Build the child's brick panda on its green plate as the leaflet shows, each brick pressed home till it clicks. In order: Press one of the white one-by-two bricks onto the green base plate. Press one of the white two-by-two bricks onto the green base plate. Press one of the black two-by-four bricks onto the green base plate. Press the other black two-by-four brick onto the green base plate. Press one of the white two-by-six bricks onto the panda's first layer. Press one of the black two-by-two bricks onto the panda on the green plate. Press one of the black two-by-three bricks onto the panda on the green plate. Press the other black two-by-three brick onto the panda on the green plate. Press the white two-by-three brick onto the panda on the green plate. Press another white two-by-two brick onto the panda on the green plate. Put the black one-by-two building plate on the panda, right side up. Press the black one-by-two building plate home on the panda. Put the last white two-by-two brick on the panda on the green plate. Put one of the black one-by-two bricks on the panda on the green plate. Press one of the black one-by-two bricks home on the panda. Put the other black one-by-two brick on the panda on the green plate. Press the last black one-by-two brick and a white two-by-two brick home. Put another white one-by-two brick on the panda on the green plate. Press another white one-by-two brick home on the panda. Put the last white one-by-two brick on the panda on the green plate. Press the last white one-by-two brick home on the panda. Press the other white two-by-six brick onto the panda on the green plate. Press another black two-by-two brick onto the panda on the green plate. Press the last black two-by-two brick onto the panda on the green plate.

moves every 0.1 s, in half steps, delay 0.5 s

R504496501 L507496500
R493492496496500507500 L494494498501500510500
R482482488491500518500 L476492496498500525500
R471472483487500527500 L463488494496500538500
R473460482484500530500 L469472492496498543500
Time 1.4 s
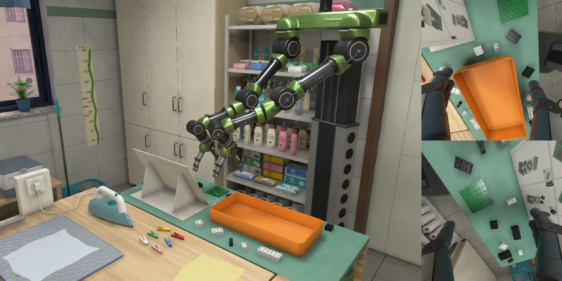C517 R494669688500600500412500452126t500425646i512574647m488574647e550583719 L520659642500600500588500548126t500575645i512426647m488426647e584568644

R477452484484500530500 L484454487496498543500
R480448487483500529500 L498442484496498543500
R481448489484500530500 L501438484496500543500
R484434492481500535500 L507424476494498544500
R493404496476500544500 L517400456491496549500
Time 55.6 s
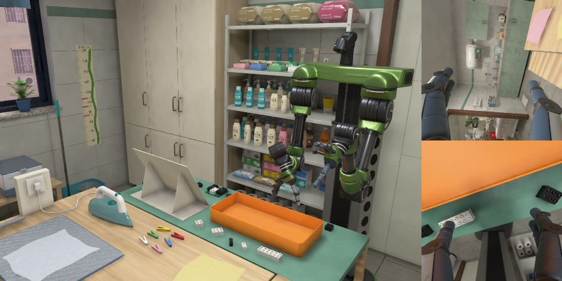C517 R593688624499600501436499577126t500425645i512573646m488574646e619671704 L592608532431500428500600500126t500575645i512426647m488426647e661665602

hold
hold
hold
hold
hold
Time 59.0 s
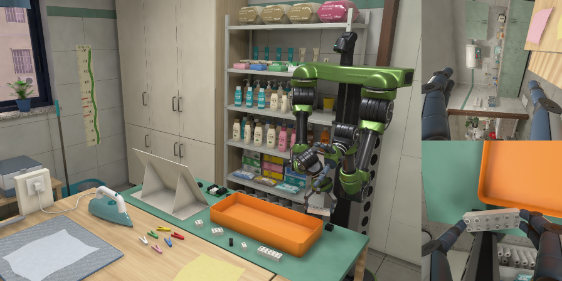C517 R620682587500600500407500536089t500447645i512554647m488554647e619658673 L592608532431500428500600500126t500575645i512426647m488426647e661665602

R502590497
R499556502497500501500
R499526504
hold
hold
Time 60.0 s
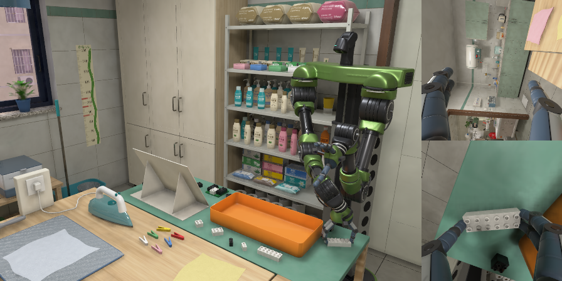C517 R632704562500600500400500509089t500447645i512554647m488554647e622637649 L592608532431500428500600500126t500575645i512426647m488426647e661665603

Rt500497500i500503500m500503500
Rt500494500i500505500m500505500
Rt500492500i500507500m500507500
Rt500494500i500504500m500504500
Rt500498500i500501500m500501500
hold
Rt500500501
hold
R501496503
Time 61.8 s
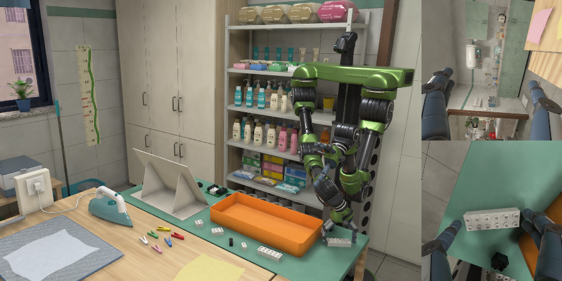C517 R632702562500600500400500509107t500437646i512561647m488561647e622637650 L592608532431500428500600500126t500575645i512426647m488426647e661665602

R349452503470500523500
R349456510471500526500
R351456518472500527500
R352454527474500528500
R354454535476500529500
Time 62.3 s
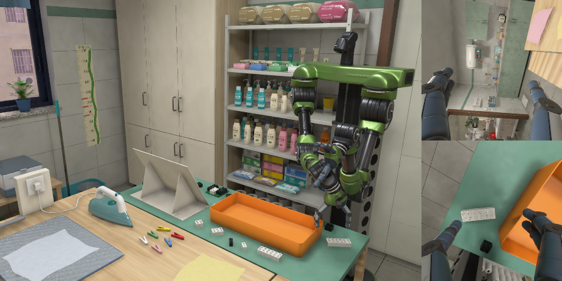C517 R619683560495599490400496509107t500437646i512561647m488561647e618640652 L593608532431500428500600500126t500575645i512426647m488426647e661665603

R356452543477500530500
R357452551479500532500
R362450559481500533500
R366450567482502534500
R372448573486502536500
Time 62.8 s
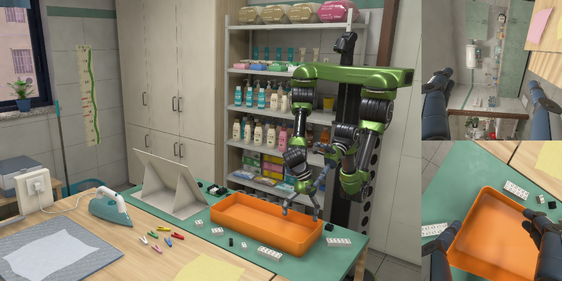C517 R585673561477592468403479511107t500437646i512561647m488561647e607645659 L592608532431500428500600500126t500575645i512426647m488426647e661665602

R376446581487502537500
R381444589490502537500
R388444596492504538500
R395442603494504537500
R402442610496504538500
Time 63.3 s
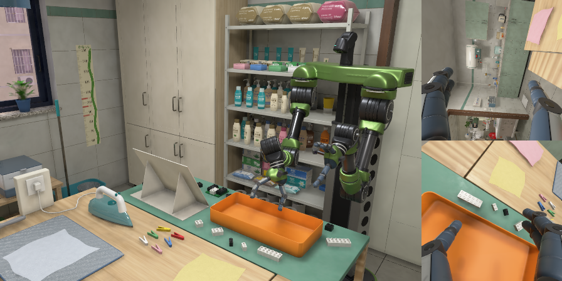C517 R553662572457577453410459516107t500437646i512561647m488561647e599649669 L592608532431500428500600500126t500575645i512426647m488426647e661665602

R408440616499504538500
R417440620501506539500
R424438625503506538500
R432438630505508539500
R442438634508508539500
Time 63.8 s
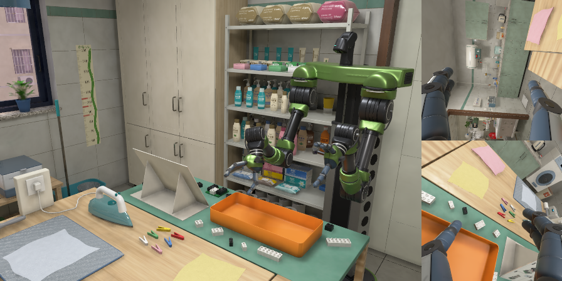C517 R525649591437558448425437522107t500437646i512561647m488561647e593654679 L592608532431500428500600500126t500575645i512426647m488426647e661665602

R451440638509508537500
R461440642512510537500
R471442644514510536500
R480440645517512536500
R490442648520512535500
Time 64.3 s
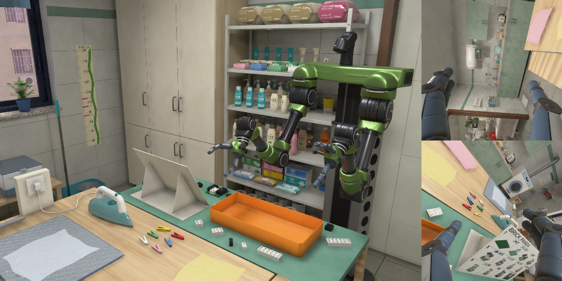C517 R506635618421537451447418523107t500437646i512561647m488561647e590658690 L592608532431500428500600500126t500575645i512426647m488426647e661665602

R499442649523514534500
R507446644524514533500
R515452628522514529500
R518462603519512522500
R514476562
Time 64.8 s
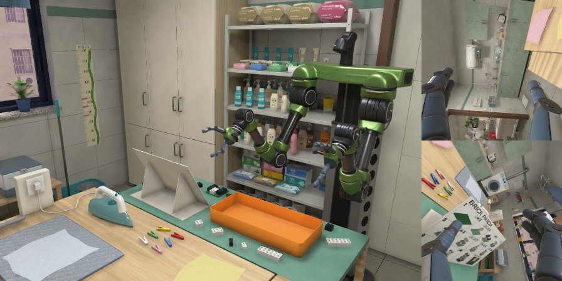C517 R497622649411517459474405517107t500437646i512561647m488561647e590662702 L592608532431500428500600500126t500575645i512426647m488426647e661665602

R507490526506504506500
hold
hold
hold
R503498502
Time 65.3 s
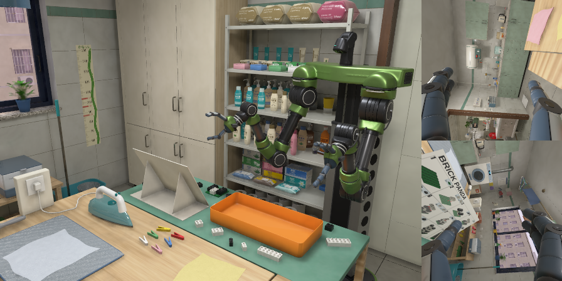C517 R498610679405501469498400502107t500437646i512561647m488561647e593665711 L592608532431500428500600500126t500575645i512426647m488426647e661665602

hold
R503498502
hold
hold
L495518511488512482500t500494500i500506500m500506500
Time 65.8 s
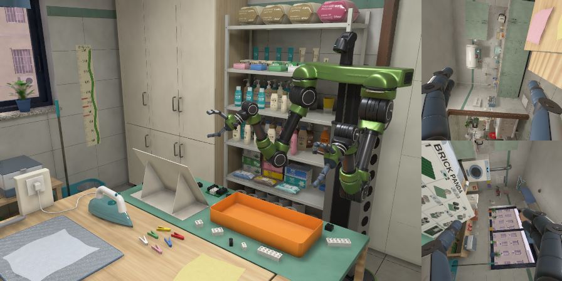C517 R498609682405500470500400500107t500437646i512561647m488561647e593666712 L592608532431500428500600500126t500575645i512426647m488426647e661665602

L488542521476528464500t500488500i500512500m500512500
R503498502 L486576536461544443500t500488500i500512500m500512500
L486600546454556428500t500489500i500511500m500511500
L495618554451564419500t500489500i500511500m500511500
L507628558453568416500t500489500i500511500m500511500
L524634557456570415500t500489500i500511500m500511500
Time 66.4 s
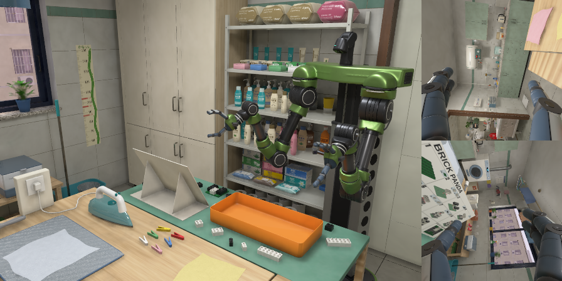C517 R498609683405500470500400500107t500437646i512561647m488561647e594666712 L592609532429500429502600498126t500574646i512427647m488427647e661666603

L537636556460570416500t500490500i500510500m500510500
L554634553465568416500t500492500i500506500m500506500
L566628549469568417500t500499500i500502500m500502500
L578622545472568416500t500494500i500505500m500505500
L589616540475570418500t500483498i500514499m500514499
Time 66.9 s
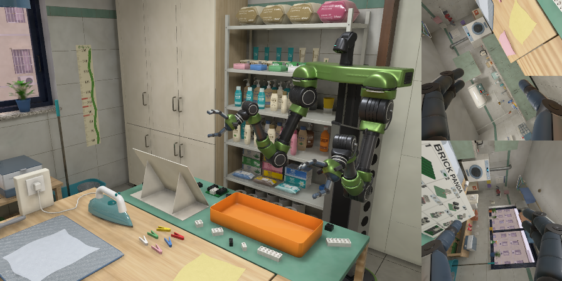C517 R499609683405500470500400500107t500437646i512561647m488561647e594666712 L589631543412526460543579457092t500555646i512446647m488446647e669670612

L600610533478570418500t500496500i500503500m500503500
L608604529481568417500t500504500i500497500m500497500
L611600521484566420500i500493500
L604598517488560427500m500496500
L580590510492546447500
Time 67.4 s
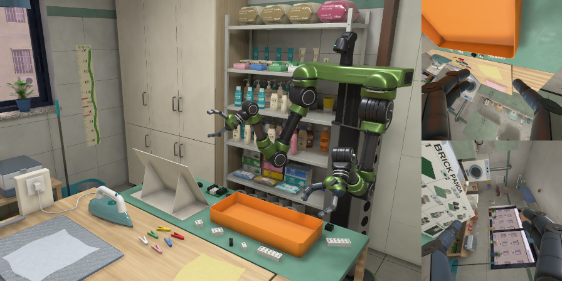C517 R499609683405500470500400500107t500437646i512561647m488561647e594666712 L601662555432572491544531416074t500546646i512455647m488455647e678672621

L552580508495528468500
L527552503
L511524502499504494500
hold
hold
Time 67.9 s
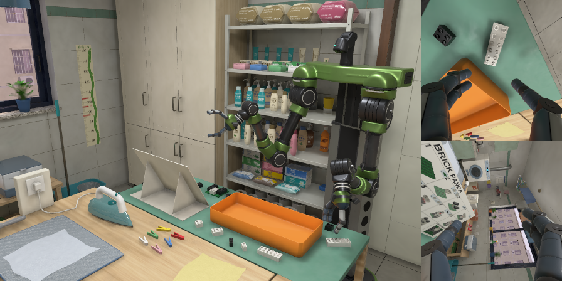C517 R499609683405500470500400500107t500437646i512561647m488561647e594666712 L625687561485599501504502400071t500544646i512457647m488457647e687673630

hold
hold
hold
L501498498
hold
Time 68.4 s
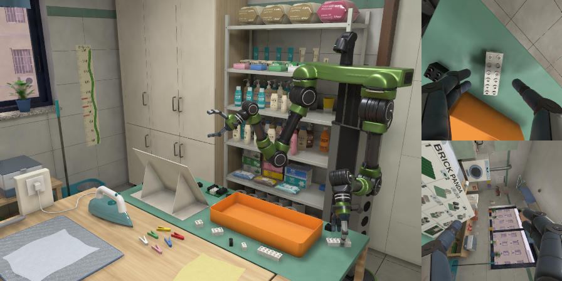C517 R499609683405500470500400500107t500437646i512561647m488561647e594666712 L632698562500600500492500400071t500545646i512456647m488456647e692673635

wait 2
L501514498t500496500i500504500m500504500
L501528498499500502500t500488500i500512500m500512500
L501534498i500512500
L502530501t500488500i500512500m500512500
L502518501t500488500i500512500m500512500
Lt500487500i500512500m500512500
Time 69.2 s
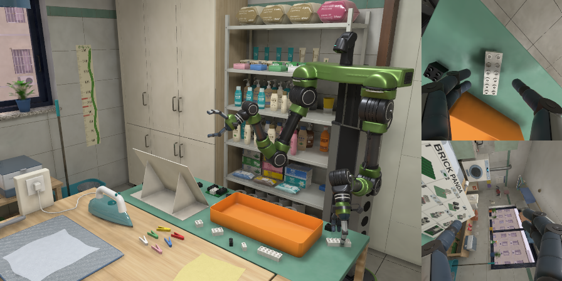C517 R499609683405500470500400500107t500437646i512561647m488561647e594666712 L632698562500600500492500400071t500545646i512456647m488456647e692673634

Lt500488500i500512500m500513500
Lt500495499i500503499m500504499
Lt500486494i500510496m500511496
Lt500474488i500519493m500520492
Lt500469483i500525490m500525489
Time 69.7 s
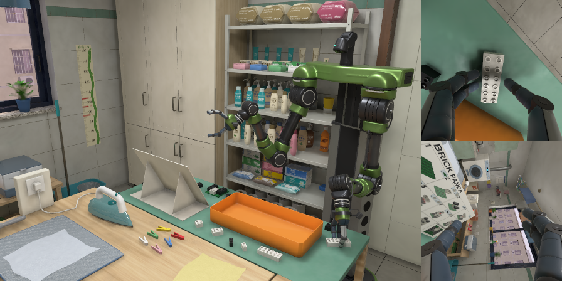C517 R499609683405500470500400500107t500437646i512561647m488561647e594666712 L632704561500600500492500400038t500528646i512472647m488473647e694672636

L502494501i500525490m500526489
L502472501i500526490m500527489
L500442500t500471486
L500408500
L500386500
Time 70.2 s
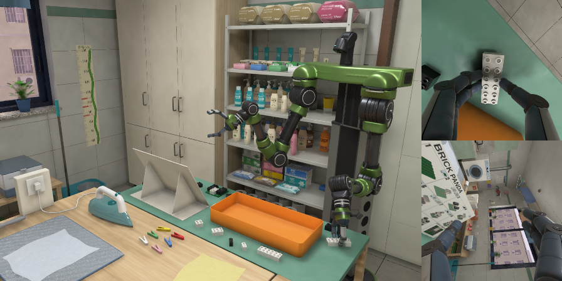C517 R499609683405500470500400500107t500437646i512561647m488561647e594666712 L632704561500600500492500400026t500520645i512477646m488478647e694672636

L502384501
L502398501
L502434501
hold
hold
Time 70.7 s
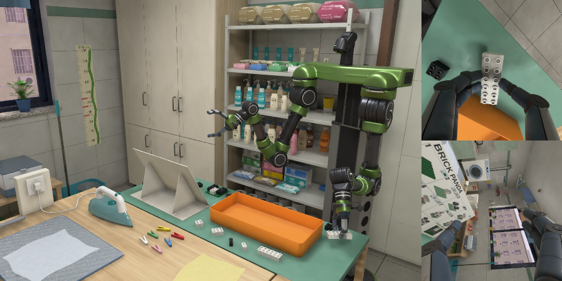C517 R499609683405500470500400500107t500437646i512561647m488561647e594666712 L632693561499600500492500400025t500519644i512477646m488478647e691673634

hold
hold
B501498500
L502498501 B503491500
B506482500
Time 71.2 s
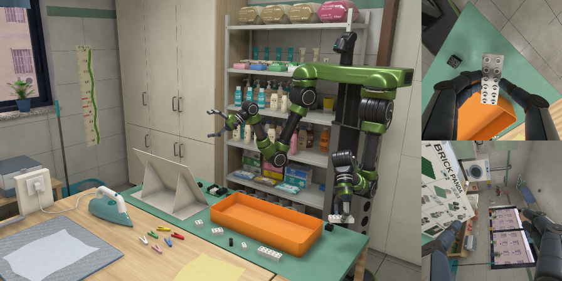C517 R499609683405500470500400500107t500437646i512561647m488561647e594666712 L632676561499600500492500400025t500519644i512477646m488478647e684673626

B508472500
B511463500
B514455500
R499500504 B516449500
B518443500
Lt500472487i500527489m500528488 B519439500
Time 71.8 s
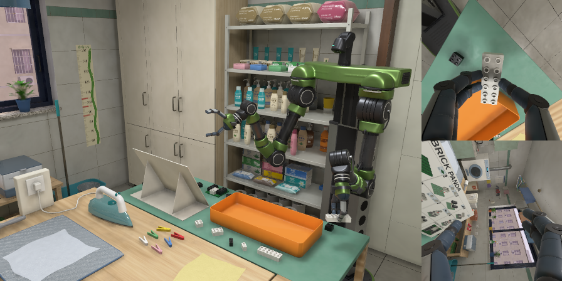C517 R495608685405500470501400500107t500437646i512561647m488561647e590666715 L628677564499600500492500400025t500519644i512477646m488478647e680673629

B520437500
B520436500
B520437500
B519439500
B518442500
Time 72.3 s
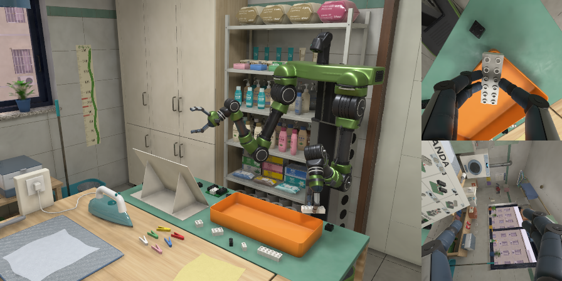C517 R473609705404500470500400500107t500437646i512561647m488561647e570666733 L606676584499600500492500400025t500519644i512477646m488478647e660673646

B516446501
B514453500
B512460500
B510469500
B507478500
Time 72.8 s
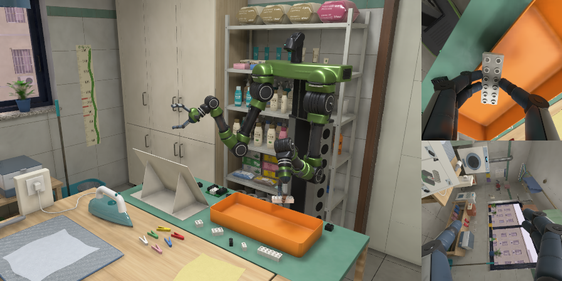C517 R445609729405500470500400500107t500437646i512561647m488561647e543666756 L578676608500600500492500400025t500520644i512478646m488478646e633673670

B504488500
hold
hold
hold
hold
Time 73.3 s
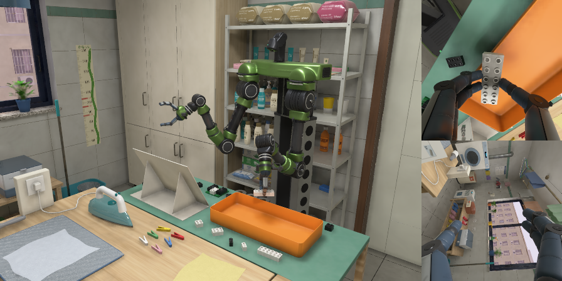C517 R428609745405500470500400500107t500437646i512561647m488561647e524666773 L561676624500600500492500400025t500520644i512478646m488478646e614673687

hold
hold
hold
hold
L484502521500506500500
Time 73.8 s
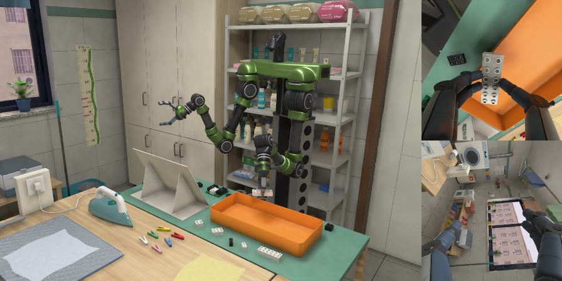C517 R427608745405500470500400500107t500437646i512561647m488561647e522666775 L560676624499600500492500400025t500520644i512478646m488478646e611673689

L463504545500514500500
L437506576500522500500
L422508595500526500500
L413508605502530501500
L408510609502532501500
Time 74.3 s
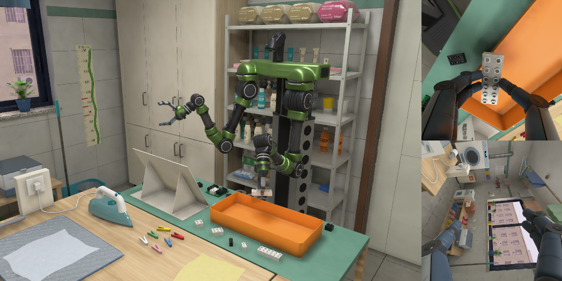C517 R427609746405500470500400500107t500437646i512561647m488561647e521666775 L560676625499600500492500400025t500520644i512478646m488478646e611673689

L407510611502532501500
L406512613502532501500
L406514613502532501500
L407518611502532501500
L408526609503532502500
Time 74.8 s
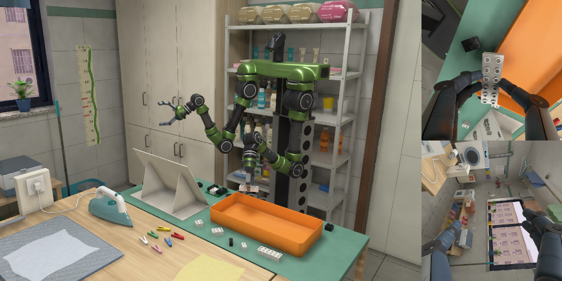C517 R427609746405500470500400500107t500437646i512561647m488561647e521666775 L544678643500600500474500404025t500520644i512478646m488478646e612673691

L409534608503530502500
L416542600503528502500
L427550588502526501500
L449552562502518501500t500473488m500528487
L471548536502510501500
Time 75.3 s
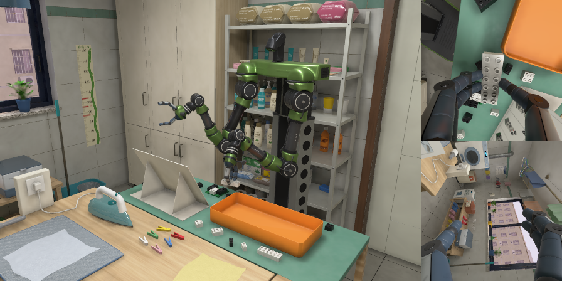C517 R427609746405500470500400500107t500437646i512561647m488561647e521666775 L523682667500600499451500413025t500520644i512478646m488478646e604672691

L488532514
L498516503
hold
L503500499501500503500
hold
